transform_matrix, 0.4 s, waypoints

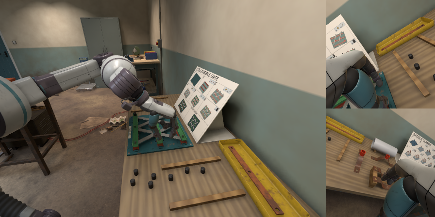R 629 -171 172, 0 0 -100, 100 0 0, 119, tips 21 -14 152, 30 130 154, 6 130 155. L 746 279 72, 6 2 -100, -94 -33 -7, 13, tips 21 -34 153, 23 -82 155, 9 -54 93. Camera 826 -196 424, -16 89 -43, 99 17 -2
right matrix: 0.000 1.000 0.000 0.629 1.000 0.000 -0.002 -0.171 -0.002 0.000 -1.000 0.172; gripper: 0.119; thumb: 0.021 -0.014 0.152; index: 0.030 0.130 0.154; middle: 0.006 0.130 0.155
left matrix: 0.333 -0.941 0.061 0.746 -0.943 -0.332 0.024 0.279 -0.002 -0.065 -0.998 0.072; gripper: 0.013; thumb: 0.021 -0.034 0.153; index: 0.023 -0.082 0.155; middle: 0.009 -0.054 0.093

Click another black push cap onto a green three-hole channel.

right matrix: -0.001 1.000 -0.001 0.629 1.000 0.001 0.000 -0.171 0.000 -0.001 -1.000 0.171
left matrix: 0.332 -0.941 0.070 0.820 -0.943 -0.331 0.024 0.200 0.000 -0.074 -0.997 0.064
